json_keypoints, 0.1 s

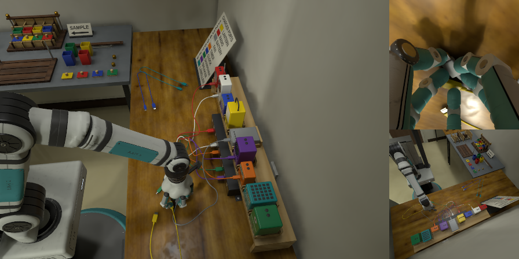R 508 46 19, -3 -6 -100, -30 -95 7, 34, tips 0 -26 145, 12 -3 146, 10 13 147, -19 26 144, -14 -4 147. Base. Camera 511 -348 906, 8 62 -78, 99 -12 1
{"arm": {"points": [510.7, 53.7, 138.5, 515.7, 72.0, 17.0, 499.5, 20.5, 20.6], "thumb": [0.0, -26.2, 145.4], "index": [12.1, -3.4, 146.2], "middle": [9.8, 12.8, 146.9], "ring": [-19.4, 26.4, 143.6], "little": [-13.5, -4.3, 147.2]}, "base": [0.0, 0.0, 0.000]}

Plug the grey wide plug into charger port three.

{"arm": {"points": [509.1, 52.8, 135.7, 514.1, 67.0, 15.2, 502.9, 31.4, 16.3], "thumb": [0.0, -24.4, 144.8], "index": [6.5, -1.8, 143.4], "middle": [5.0, 7.2, 143.3], "ring": [-18.6, 25.6, 144.6], "little": [-6.1, -2.2, 142.7]}}
